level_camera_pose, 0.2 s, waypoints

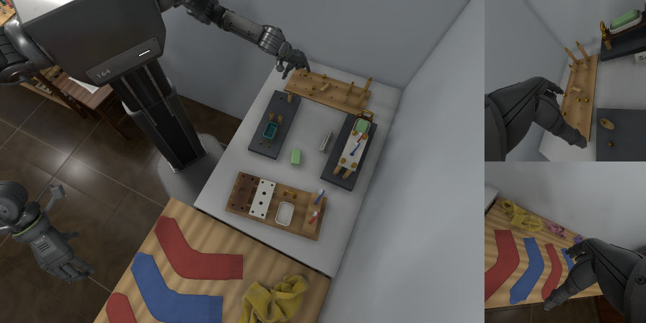R -430 642 57, 0 100 0, 54 0 -84, 81, tips 13 -10 103, 18 89 104, 3 90 105, -11 90 102, -24 88 86. L 143 829 716, 2 100 1, -97 2 -25, 61, tips 13 10 103, 13 -89 104, 5 -37 62, -8 -34 55, -18 -33 50. Base. Camera 978, -7 92 40, 100 8 0
R393660264500600500554500416081t500500500i500500500m500500500r500500500l500500500 L536707429502600501403502475061t500500500i500500500m500500500r500500500l500500500 B500500500

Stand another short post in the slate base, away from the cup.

L537706429502600502402502480060l501501500
